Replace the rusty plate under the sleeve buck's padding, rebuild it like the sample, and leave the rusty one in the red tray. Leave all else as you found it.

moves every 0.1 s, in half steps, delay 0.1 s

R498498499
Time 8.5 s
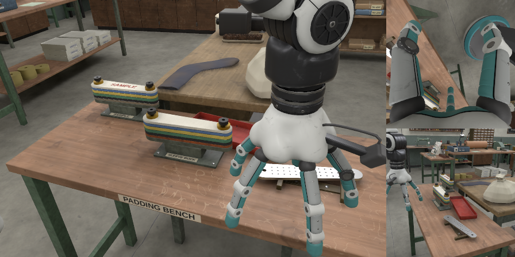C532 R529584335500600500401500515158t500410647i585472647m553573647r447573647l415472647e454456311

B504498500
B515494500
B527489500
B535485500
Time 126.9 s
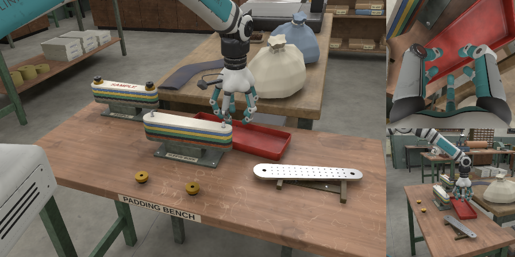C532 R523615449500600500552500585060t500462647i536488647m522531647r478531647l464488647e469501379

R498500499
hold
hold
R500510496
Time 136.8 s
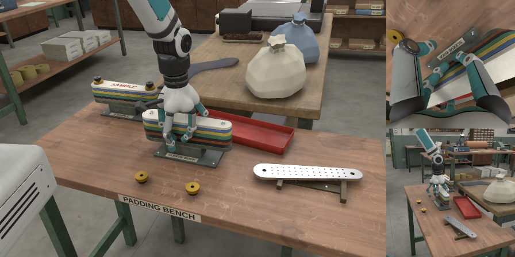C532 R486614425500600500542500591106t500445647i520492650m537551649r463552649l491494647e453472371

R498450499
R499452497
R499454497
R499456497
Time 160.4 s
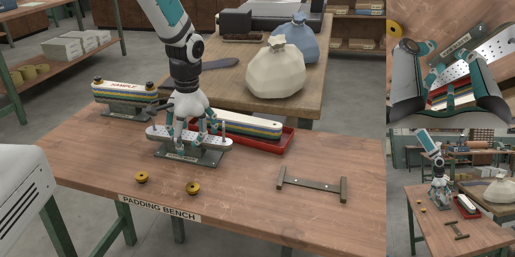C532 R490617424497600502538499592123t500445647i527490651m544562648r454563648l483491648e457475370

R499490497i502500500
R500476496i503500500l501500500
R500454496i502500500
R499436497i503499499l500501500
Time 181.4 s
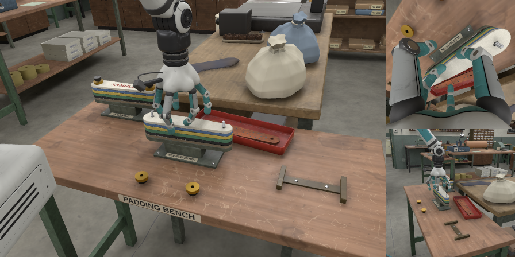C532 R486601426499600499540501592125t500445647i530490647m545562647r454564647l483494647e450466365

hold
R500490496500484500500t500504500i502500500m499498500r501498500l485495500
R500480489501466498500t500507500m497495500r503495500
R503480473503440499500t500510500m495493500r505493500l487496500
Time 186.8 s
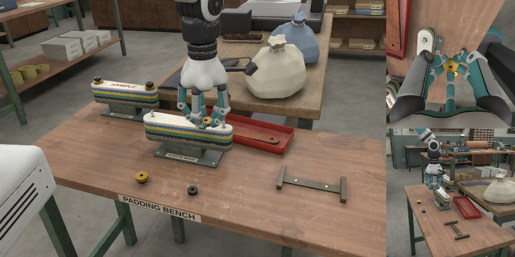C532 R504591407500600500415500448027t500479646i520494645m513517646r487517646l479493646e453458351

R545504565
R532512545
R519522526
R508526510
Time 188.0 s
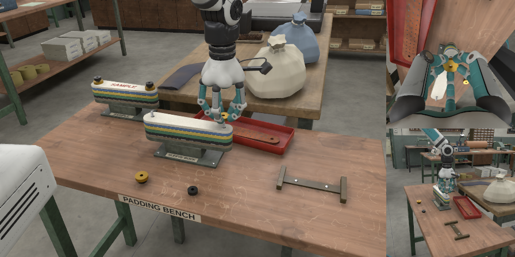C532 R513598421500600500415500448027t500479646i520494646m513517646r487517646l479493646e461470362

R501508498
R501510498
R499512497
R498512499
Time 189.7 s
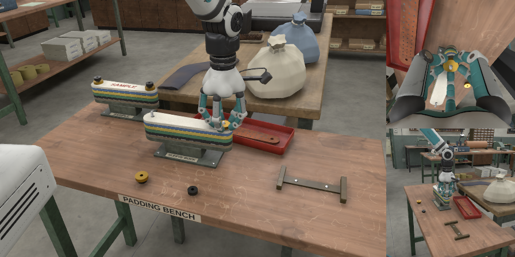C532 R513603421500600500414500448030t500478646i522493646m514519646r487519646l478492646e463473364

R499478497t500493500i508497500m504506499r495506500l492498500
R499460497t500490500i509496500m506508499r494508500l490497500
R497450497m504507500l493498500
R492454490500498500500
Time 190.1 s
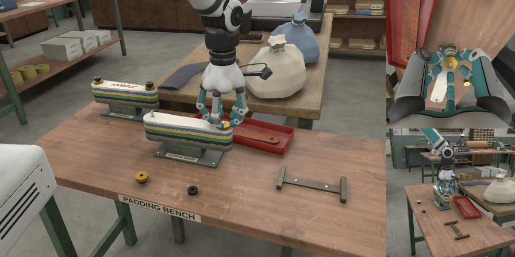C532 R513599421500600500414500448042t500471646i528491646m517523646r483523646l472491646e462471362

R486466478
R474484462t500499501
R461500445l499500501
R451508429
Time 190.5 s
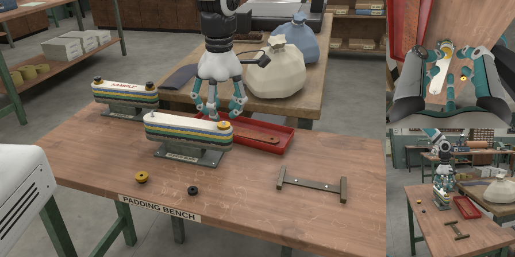C532 R510592416500600500415500448051t500467646i532489646m519527646r480527646l468490646e458464358

R447514423
R448530426
R454548433
R465568447500500500500
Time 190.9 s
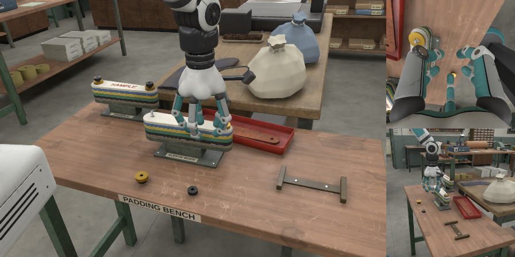C532 R499596401500600500415500448052t500466647i532489646m519527646r480527646l467490647e453458351

R474580462
R481576474
R487562481
R491542487
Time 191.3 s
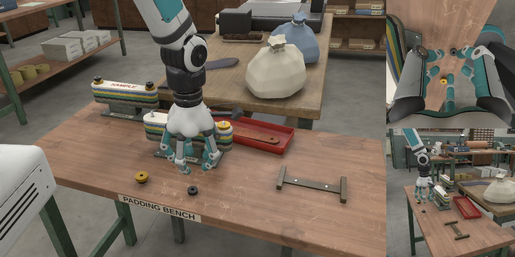C532 R493612392500600500415500448052t500466647i532489646m519528646r480527646l467490647e457462355

R493526490
hold
R499502497
hold
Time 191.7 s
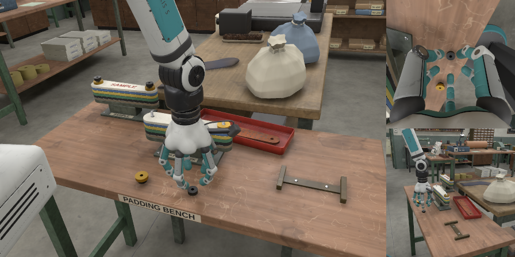C532 R492619391500600500415500448052t500466647i532489646m519528646r480527646l467490647e460466357

hold
R499504497t500503500i499501501m500499501r501500501l503501500
R499514497t500506500i496502501m498497501r503497501l506502500
R499528497i496502500m498496500r503497500
R498538499t500504500i495502500m497495500r503495500l505501500
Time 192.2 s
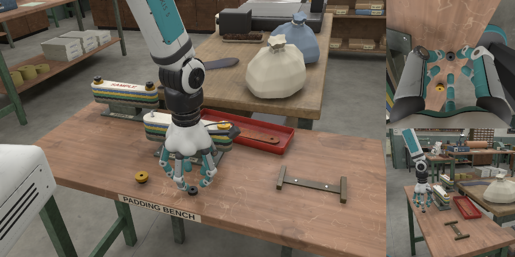C532 R492621390500600500415500448049t500469647i531490647m519527647r481527647l470490647e461467358

R500536500t500504498i495502498m497496498r503495498l505502498
R501528498t500510496i487504495m492489495r508489495l513504494
R499520497t500501500i499500500m499499500r501499500l501500500
R499512497t500497501l497499501
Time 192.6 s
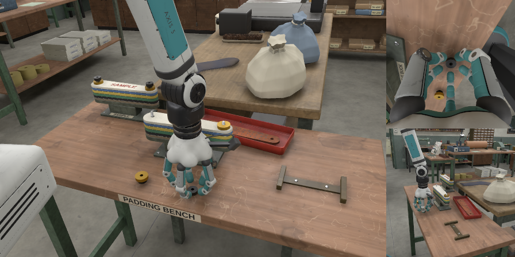C532 R492628391500600500415500448034t500476645i524492645m515521645r485520645l477493645e464472362

R498506499t500495502l494498503
hold
hold
hold
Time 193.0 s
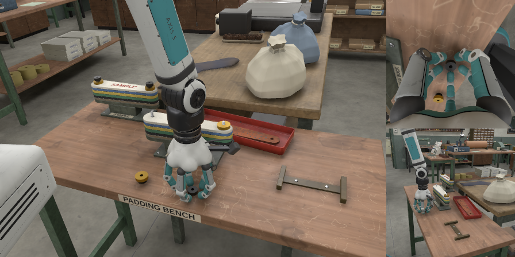C532 R492630391500600500415500448037t500473646i525492646m516522646r484521646l475492647e465474363

Rt500503500i497501500m498498500r502497500l503501500
Rt500507500i494502500m496495500r504495500l507502500
Rt500510500i491503500m494492500r506492500l510503500
Rt500505500i495502500m497496500r503496500l505502500
R501498498500498500500t500505500i495502500m497496500r503496500l506502500
Rt500502499i496501498m498497498r502497498l505502498
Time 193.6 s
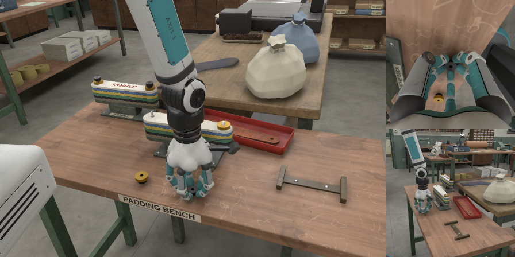C532 R492630391500600500415500448023t500481647i519494647m512516647r489516647l482494647e465473363

Rt500508496i488503494m493490494r507490494l512504493
R499498497t500513492i481506488m488484488r511484488l519506487
R499488497t500514491i480506487m487483487r512483487l521506486
R498476499t500513492r511484488l520506487
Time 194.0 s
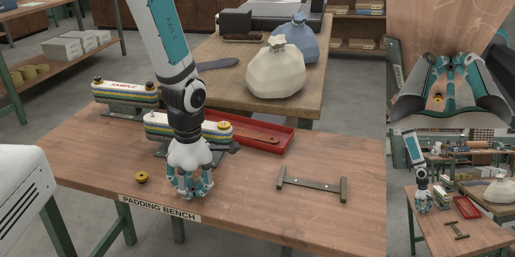C532 R492630391500600500415500447019t500483646i517495646m511515646r490514646l484495646e465473362

R498456499l519507488
R500436500500498500500t500512493
R507416508500496500500r512485489
R512406517500496500500
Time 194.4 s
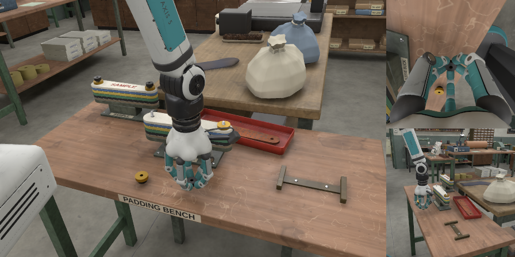C532 R492624391500600500415500447018t500484645i517495646m511514646r490514646l484494646e461467358

R516402523500494500500
R519404526499494502500
R524414535499494502500
R530432545500494500500
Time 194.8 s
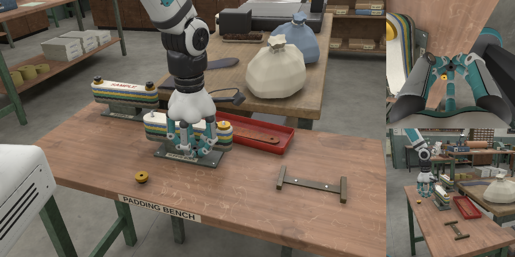C532 R495601396500600500418500443018t500484645i517495646m511514646r490514646l484494646e453457350

R543460561500492500500
R553482572500492500500
R554496575500494500500
R548502568500496500500i480504488m487485488
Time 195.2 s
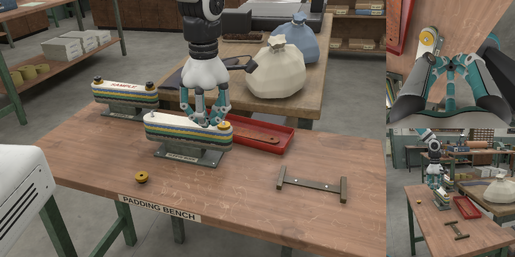C532 R504591408500600500421500439018t500484645i517495646m511514646r490514646l484494646e454459353

R536512551502496501500
R523520532503496499500
R511524514
R503520503
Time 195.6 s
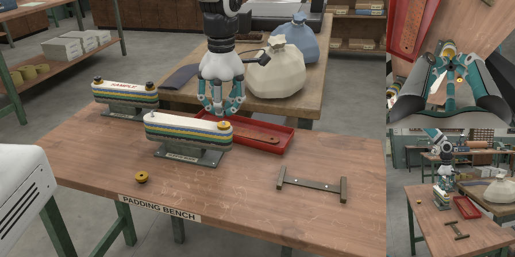C532 R513594420500600500423500436018t500484645i517495646m511514646r490514646l484494646e460468360

R498512499
hold
hold
R499498497
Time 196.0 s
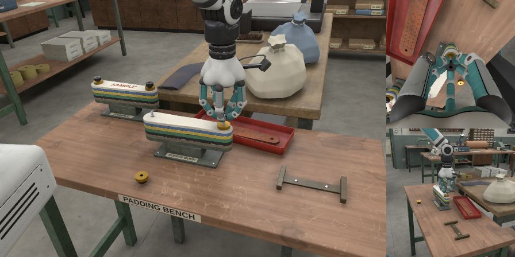C532 R513597421500600500423500436018t500484645i517495646m511514646r490514646l484494646e461469362

hold
R501502498
R500506500
R498508499
R498510499m486485488l519508488
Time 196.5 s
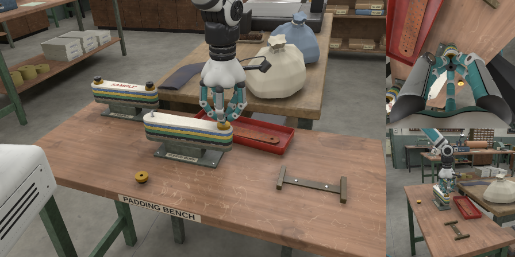C532 R513598421500600500423500436018t500484645i517495646m511514646r490514646l484494646e461470362

R499510497
R499508497
hold
hold
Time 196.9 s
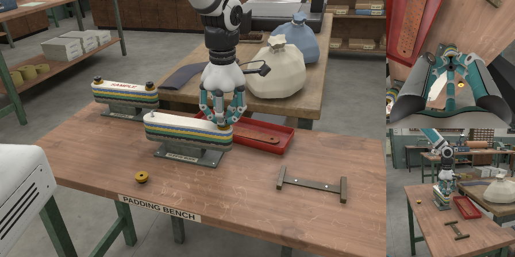C532 R513600421500600500423500436018t500484645i517495646m511514646r490514646l484495646e462471363

R499500497500504500500t500515492i477505486m484483486r514482486l523508485
R499500497500510500500t500517489i474506482m482480482r516479482l526509481
R499500497500526500500t500518489i473506481m481479481l527509480
R499500497500548500500
R499498497500574500500
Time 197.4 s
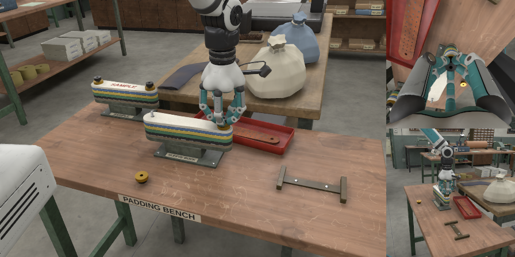C532 R513600421500600500417500444018t500484645i516495645m511514645r490514645l484494646e462471363

R499498497500594500500
R499500497500602500500l526511481
R499500497500604500500
R499498497500604500500
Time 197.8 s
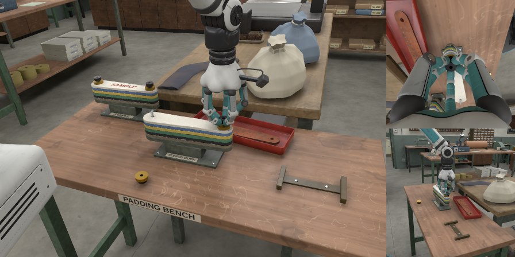C532 R513600421500600500400500505018t500484645i516495645m510514645r490514645l484494646e462471363

R498500499500604500500
R498500499500602500500
R498498499502602501500
R498500499502604501500
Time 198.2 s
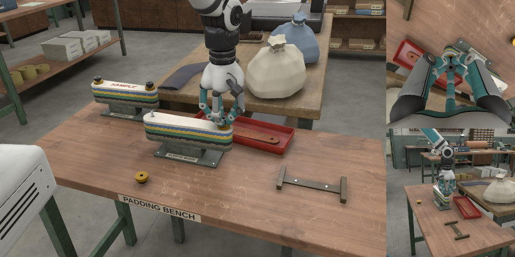C532 R513600421500600500432500573018t500484645i516495645m511514645r490514645l484494646e462471363

R498500499500604500500
R498498499500604500500l526512481
R500498500500604500500
R500500500500604500500
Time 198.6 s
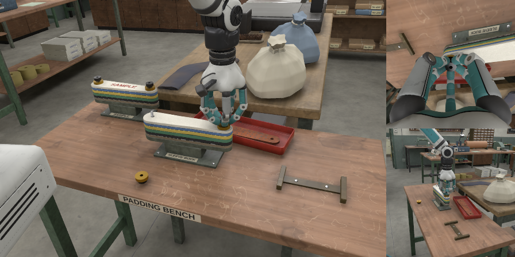C532 R513600421500600500502500600018t500484645i516495645m510514645r490514645l484494646e462471363

R500500500500602500500
R500498500502602501500
R500498500502604501500
R500500500501604498500
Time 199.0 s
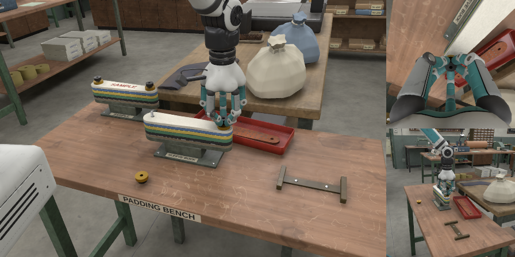C532 R513600421500600500571500570018t500484645i516495645m511514645r490514645l484495646e462471363

R500500500501604498500
R500498500500604500500
R501498498502604501500
R501500498503602499500
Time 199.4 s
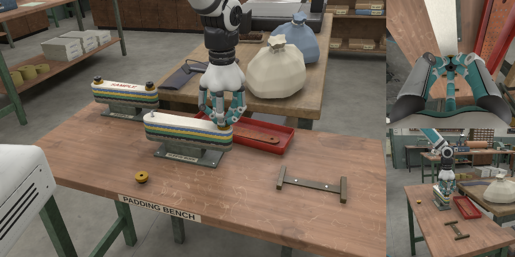C532 R513600421500600500600500500018t500484645i516495645m511514645r490514645l484495646e462471363

R501498498501602498500
R501498498500604500500
R501500498500604500500i474506482m480480482l527510481
R501500498500604500500
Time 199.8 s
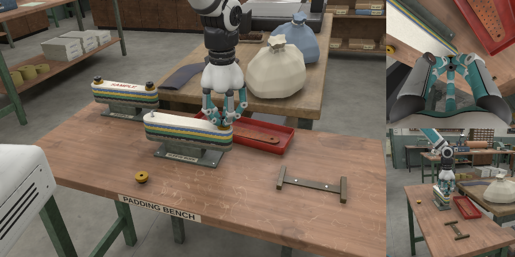C532 R513600421500600500572500431018t500484645i516495645m511514645r490514645l484495646e462471363

R501498498500604500500
R501500498500604500500
R501500498501602498500
R499498497501594498500
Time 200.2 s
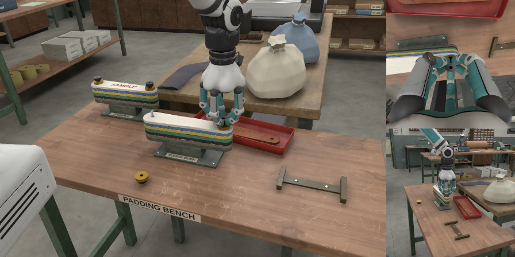C532 R513601421500600500503500400018t500484645i516495645m510514645r490514645l484494646e462471363

R499498497500576500500l526512480
R499500497500552500500
R499500497500524500500
hold
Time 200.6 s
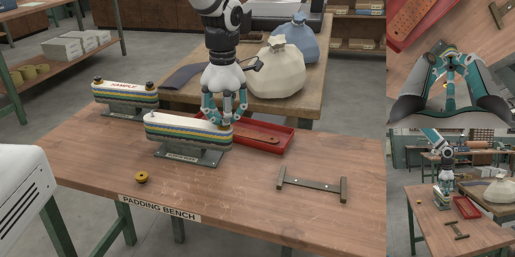C532 R513601421500600500448500414018t500484645i516495645m510514645r490514645l484494646e462471363

R499498497500500500500
hold
Rt500510494i485503491m488488491r510488491l515507490
Rt500501499i498500499m499499499r501499499l502501499
Rt500499500i501500500m500501500r500501500l499500500
hold
R499500497500498500500t500500499m500501500r500500499
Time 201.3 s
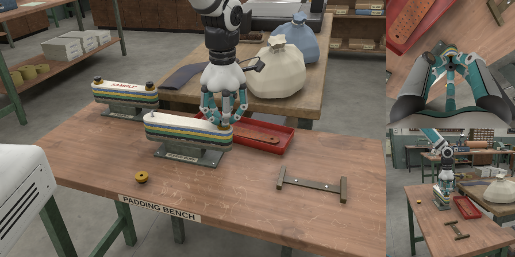C532 R513600421500600500446500416022t500482646i518494646m511516646r489515646l482494647e462471363

R499500497500494500500t500499500i500500499r500500499l500500499
R501500498500484500500t500496500i504499500m502503500r498503500l496499500
R501500498500464500500t500492501i508497500m505507500r495507501l492498500
R499498497500440500500t500492501i508497501m504505500r495507501l491498500
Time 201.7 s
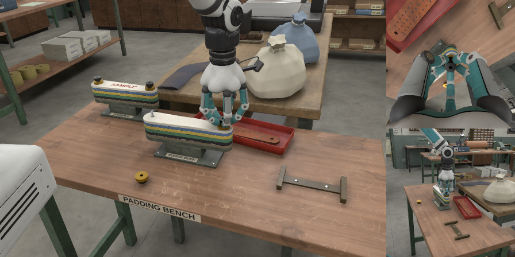C532 R513601421500600500451500413024t500480646i519494645m512517646r488516645l481493646e462471363

R498496499500418500500t500495501i505498501r497505501l495499501
R498496499500404500500r499502500l498499500
R498498499500398500500
R499498497502396501500l501500500
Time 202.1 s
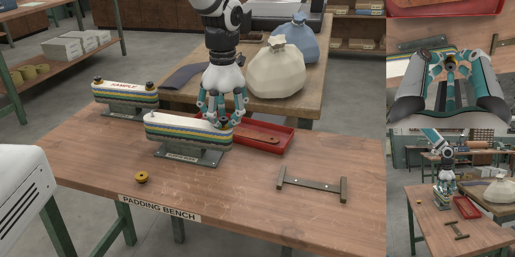C532 R513601421500600499515499401038t500473647i526492646m516522646r484522646l474491647e462471363

R501498498502396501500
R501498498500398500500
R498498499500398500500
R498498499500396500500
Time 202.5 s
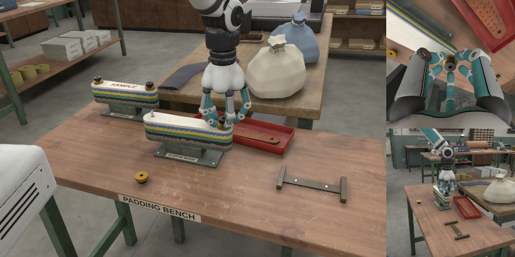C532 R513601421500600500580500440038t500473647i526492647m516522646r484522646l474491647e462471363

R499498497500396500500
R499498497500396500500
R498496499500398500500
R498496499500398500500
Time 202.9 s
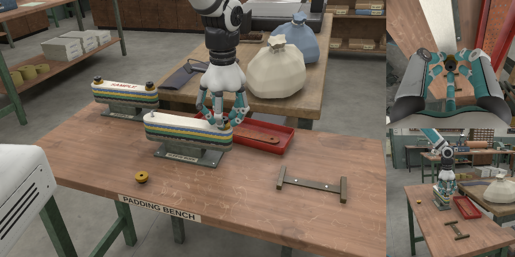C532 R513601421500600500599500513038t500473647i526492647m516522646r484522646l474491647e462471363

R498498499500396500500
R499498497500396500500
R499498497500398500500
R501498498500398500500
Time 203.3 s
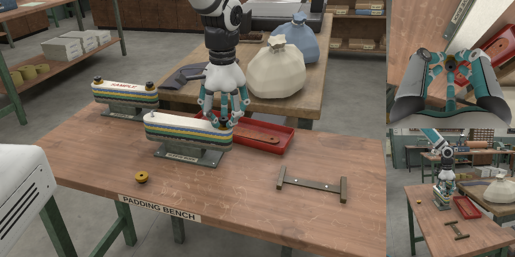C532 R513600421500600500569500572038t500473647i526492647m516522646r484522646l474491647e462471363

R499498497500396500500
R498498499500396500500
R498498499500398500500
R498498499500398500500
